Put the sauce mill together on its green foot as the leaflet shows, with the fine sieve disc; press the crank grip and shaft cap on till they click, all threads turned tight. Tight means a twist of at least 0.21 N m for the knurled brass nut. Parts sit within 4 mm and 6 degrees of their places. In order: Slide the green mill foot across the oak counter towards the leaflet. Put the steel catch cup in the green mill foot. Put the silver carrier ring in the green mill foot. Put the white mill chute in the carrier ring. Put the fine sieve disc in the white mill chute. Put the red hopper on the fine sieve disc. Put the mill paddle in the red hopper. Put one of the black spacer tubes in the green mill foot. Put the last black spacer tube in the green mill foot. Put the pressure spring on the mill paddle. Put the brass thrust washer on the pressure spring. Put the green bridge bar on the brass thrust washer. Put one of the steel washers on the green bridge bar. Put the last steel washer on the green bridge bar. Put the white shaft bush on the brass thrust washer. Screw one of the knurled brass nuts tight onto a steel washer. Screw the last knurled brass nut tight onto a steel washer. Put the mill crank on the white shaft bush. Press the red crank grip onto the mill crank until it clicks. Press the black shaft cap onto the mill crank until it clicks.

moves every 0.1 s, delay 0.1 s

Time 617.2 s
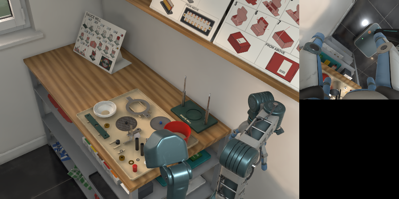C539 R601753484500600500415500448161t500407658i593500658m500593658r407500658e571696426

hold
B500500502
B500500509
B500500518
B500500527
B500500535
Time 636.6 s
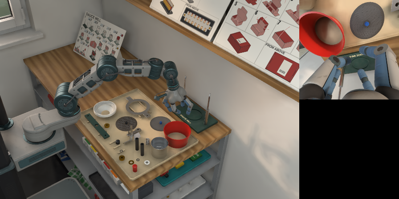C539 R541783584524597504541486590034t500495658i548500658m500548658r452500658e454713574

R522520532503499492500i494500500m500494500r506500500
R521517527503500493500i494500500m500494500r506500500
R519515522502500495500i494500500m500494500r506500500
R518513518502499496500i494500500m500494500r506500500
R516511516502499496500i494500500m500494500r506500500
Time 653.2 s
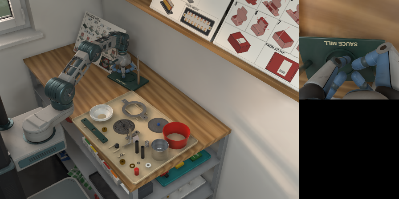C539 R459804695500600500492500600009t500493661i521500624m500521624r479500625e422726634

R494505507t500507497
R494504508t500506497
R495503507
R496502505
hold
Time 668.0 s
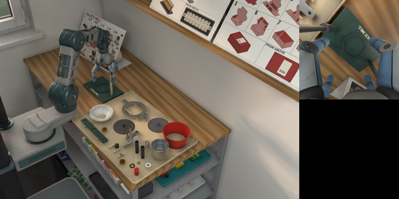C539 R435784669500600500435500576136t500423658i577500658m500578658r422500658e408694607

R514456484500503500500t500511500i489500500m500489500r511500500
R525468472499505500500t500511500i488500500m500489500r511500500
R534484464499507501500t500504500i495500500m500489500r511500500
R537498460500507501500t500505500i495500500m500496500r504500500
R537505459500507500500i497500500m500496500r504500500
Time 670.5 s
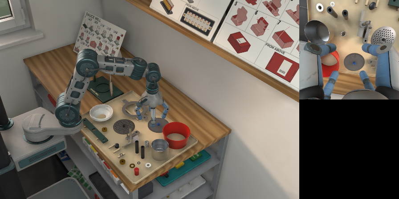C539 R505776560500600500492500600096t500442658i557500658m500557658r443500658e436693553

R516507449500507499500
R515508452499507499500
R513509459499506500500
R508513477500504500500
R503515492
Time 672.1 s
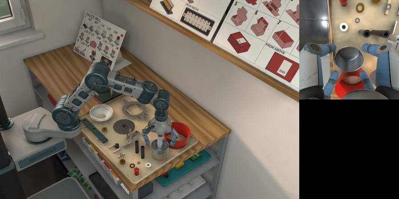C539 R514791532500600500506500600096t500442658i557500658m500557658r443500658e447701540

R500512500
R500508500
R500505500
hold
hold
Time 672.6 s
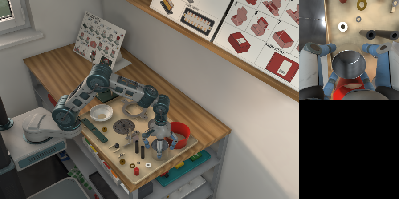C539 R514797532500600500506500600096t500442658i557500658m500557658r443500658e449702540

hold
Rt500505500i495500500m500495500r505500500
hold
Rt500505500i495500500r505500500
Rt500505500i495500500m500495500r505500500
Rt500505500i495500500m500495500r505500500
Rt500505500i495500500m500495500r505500500
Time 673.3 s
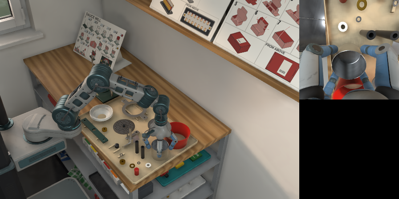C539 R514797532500600500506500600083t500449658i552500658m500551658r449500658e449702540

Rt500505500i495500500m500495500r501500500
Rt500501500i499500500m500498500r502500500
Rt500507499i490500498m500489498r511500498
Rt500513497i481500495m500480495r521500495
Rt500517495i475500493m500474492r526500493
hold
Rm500475493
R500499500
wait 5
R500498500
hold
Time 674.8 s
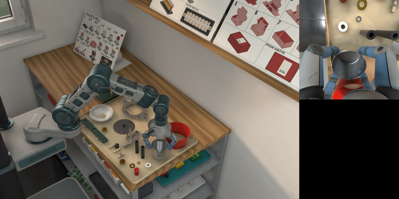C539 R514797532500600500506500600076t500453657i548500657m500548658r452500657e449702540

hold
hold
R500495500
R500489500
R499480500
R499472502
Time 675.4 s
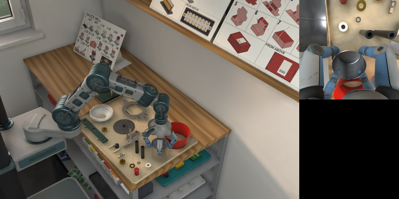C539 R514794532500600500506500600076t500453657i548500657m500548658r452500657e448702540

R495463508500499500500
R489458518500498500500
R481462529500498500500
R475471538500497500500
R473477544500497500500
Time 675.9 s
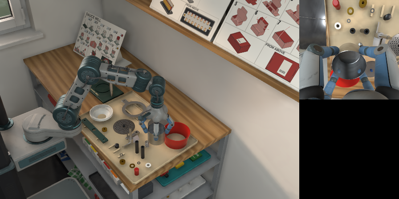C539 R508775541500600500504500600076t500453657i548500657m500548658r452500657e439695544

R472480545500497501500
R471481545500496501500
R471481545500496501500
R471481545500497501500
R472481545500497500500
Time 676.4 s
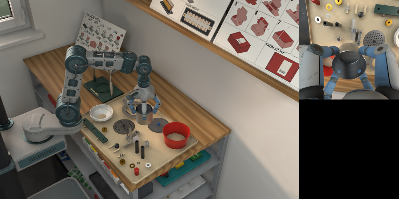C539 R494765565501600499497501600076t500453657i548500657m500548658r452500657e424689554

R472481544500496500500
R471481544501496501500
R471481544501497501500
R472481544500497501500
R472481545500496501500
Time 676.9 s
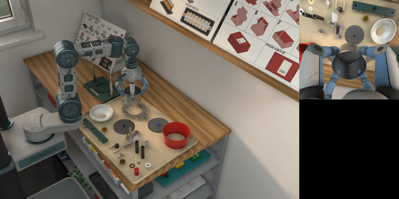C539 R478755588501600499491501600076t500453657i548500657m500548658r452500657e412687561

R472481545500496501500
R472481544500497500500
R473481542500497500500
R479486532500497500500
R487491521
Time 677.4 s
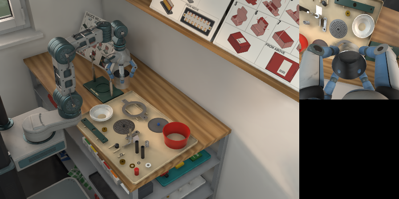C539 R464746611501600499485501599076t500453657i548500657m500548658r452500657e405686569

R491492514500499501500
R491492514e495500512
R492493515501499500500e492500513
R491492516500498500500e496500507
R484489523500498500500
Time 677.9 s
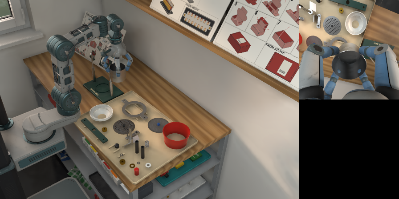C539 R459742620500600500483500599076t500453657i548500657m500548658r452500657e403686574

R478484534500497500500
R471481544500496499500
R470481546500497500500
R472481543500497500500
R472482544500496500500
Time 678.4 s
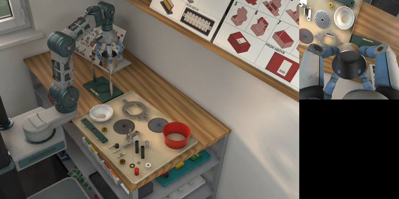C539 R446733639500600499478501598076t500453657i548500657m500548658r452500657e402687583

R471484545500496500500
R471487545501497501500
R475504539501497501500
R480524532
R488531519500499500500
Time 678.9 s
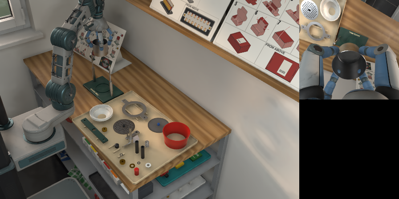C539 R431730662500600499472501596076t500453657i548500657m500548658r452500657e401689601

R495528506
R500525500
R501525499501500500500
R501530500e507500491
R500542499e511501491
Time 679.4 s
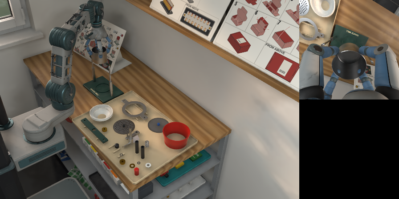C539 R429746665500600500471500596076t500453657i548500657m500548658r452500657e399689601

R501551498e508501495
R500555499e506502500
R499554500
R500553499
R500548499t500515497m499475493
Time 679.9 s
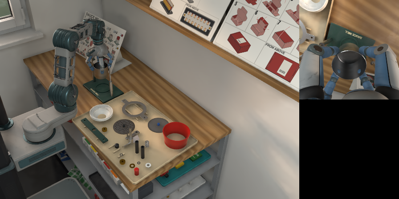C539 R429773665500600499471500596076t500453657i548500657m500548658r452500657e403690600

R500539499m499475493
R500528499m499475493
R500518499m499475493
R500511500m499475493
Rm499475493
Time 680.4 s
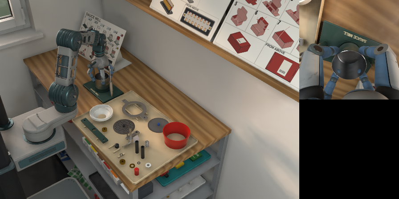C539 R429790665500600500472500596076t500453657i548500657m500548658r452500657e406693604

Rm499475493
Rm499475493
Rm499475493
R500501500m499475493
R500503499m499475493
R499504499m499475493
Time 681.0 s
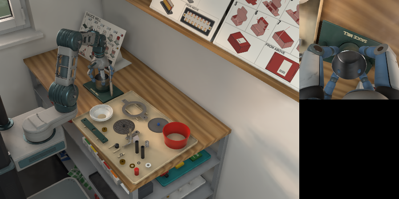C539 R429791665500600500471500596076t500453657i548500657m500548658r452500657e406693605

R499505499m499475493
R500505500m499475493
R500504500m498475493
R500502500m498475493
Rm498475493
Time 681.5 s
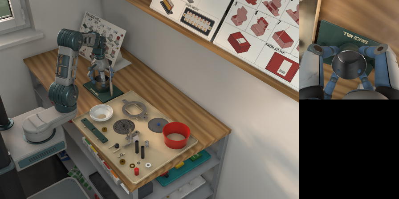C539 R429794665500600500471500596076t500453657i548500657m500548658r452500657e407694606

Rm498475493
Rm498475493
Rm498475493
R500500499t500508498i487500497m499486497r514500497
Rt500501500i499500500m500499500r501500500
Rt500498500i502500500m500502500r498500500
Rt500496500i504500500m500504500r496500500
Rt500493500i507500500m500506500r494500500
Ri507500500m500506500r494500500
Ri504500500m500504500r496500500
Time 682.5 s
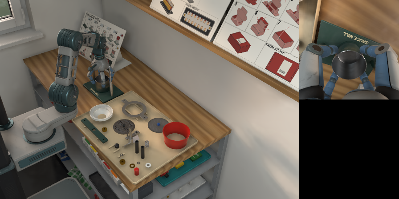C539 R429794665500600500471500596085t500448657i552500657m500552658r448500658e407694606

Rr499500500
hold
hold
R500492500t500489500i511500500m500511500r489500500
R500485500t500477500i523500500m500523500r478500500
R500481500t500473500i528500500m500528500r472500500
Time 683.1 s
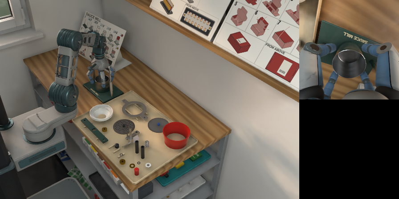C539 R429792665500600500471500596102t500439657i560500658m500560658r440500658e406693605

R500480500
R500470501m500511499
R500458500
R500449500i501500500
R501446499
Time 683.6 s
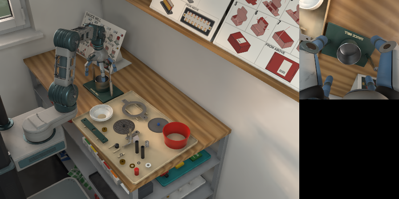C539 R429775665500600500471500596150t500416657i584500658m500584658r416500658e404691601

R505446498499503500500
R509450497499506500500
R516464495499512500500
R521481494500516500500
R525494492500518500500
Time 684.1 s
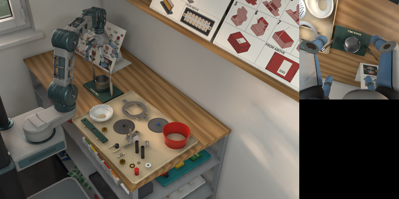C539 R434751663500600500484500599150t500416657i584500658m500585657r415500658e403690598

R526502492500519500500
R525506492500519500500
R525509492500519500500
R525509491500519500500
R524509491500518500500
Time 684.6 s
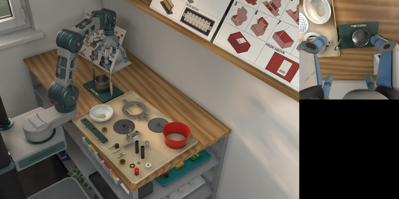C539 R447753659500600500518500598150t500416657i584500658m500585657r415500658e408691598

R523509490500518500500
R522510489500518500500
R521510487500519500500
R520509487500519500500
R518508486500518500500
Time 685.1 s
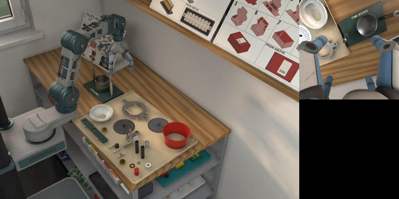C539 R459759653499600500551501586150t500416657i584500658m500585657r415500658e413692598

R517509484500518500500
R516509483500518499500
R515509482500518499500
R514509481500518500500
R513509479500519500500
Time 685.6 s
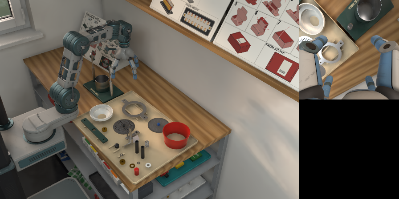C539 R468763644500600500576500565150t500416657i584500658m500585657r415500658e416692595

R512509478500519500500
R510508478500518500500
R510509477500518500500
R509509475500518500500
R509509475500518500500
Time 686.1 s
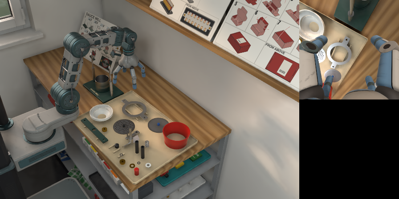C539 R474768632499600500594501535150t500416657i584500658m500585657r415500658e417691590

R508511476500518500500
R509514476500519500500
R509518476500518500500
R508529478500516500500
R506539481499514500500
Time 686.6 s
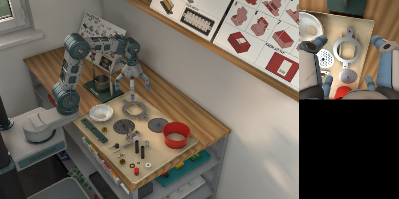C539 R478776619499600501600501502150t500416657i584500658m500585657r415500658e419690585

R503544489499508500500
R501542496
R500533500500500499500
R500522501
R499511500
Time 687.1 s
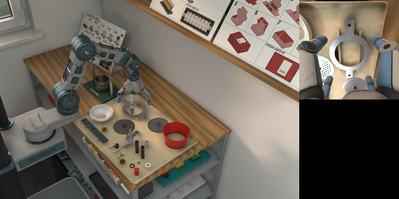C539 R480797616499600500600501491150t500416657i584500658m500585657r415500658e425693587

R500503500
hold
hold
R500508500
R500516500501500500500
R500519501
